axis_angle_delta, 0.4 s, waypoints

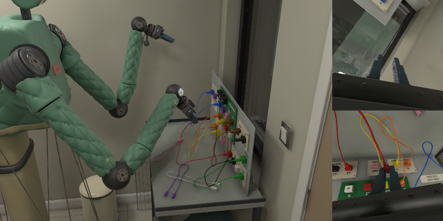R 788 51 194, 52 14 -84, -26 96 0, 11. L 715 420 530, 88 2 -47, -20 92 -34, 24. Base. Camera 501 -1434 983, 8 90 -44, 99 -10 -2

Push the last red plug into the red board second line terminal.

right position: 7.3 -6.2 -0.1; rotation: -0.03 -0.02 -1.00 14.6; gripper: 0.0
left position: 0.0 -0.1 0.0
base: 0.0 0.0 0.0
